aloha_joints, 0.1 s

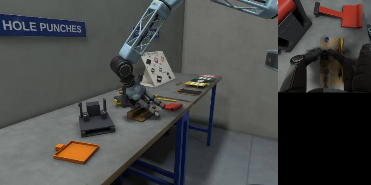R joints -4 64 11 82 -44 62 -119, 757 11 31, -18 -51 -84, -95 32 0, 17, tips 0 -21 176, 30 120 161, 0 19 178, -30 120 161. Torso joints 616. Base. Camera 488 941 378, 28 -92 -26, -96 -29 -1
[-0.074, 1.119, 0.198, 1.435, -0.776, 1.082, -2.076, 0.11, 0.000, -0.021, 0.176, 0.030, 0.120, 0.161, 0.000, 0.019, 0.178, -0.030, 0.120, 0.161, 0.616, 0.000, 0.000, 0.000]

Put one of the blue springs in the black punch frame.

[-0.074, 1.118, 0.199, 1.436, -0.776, 1.080, -2.076, 0.00, 0.000, -0.016, 0.176, 0.030, 0.125, 0.157, 0.000, 0.015, 0.178, -0.030, 0.125, 0.157, 0.616, 0.000, 0.000, 0.000]
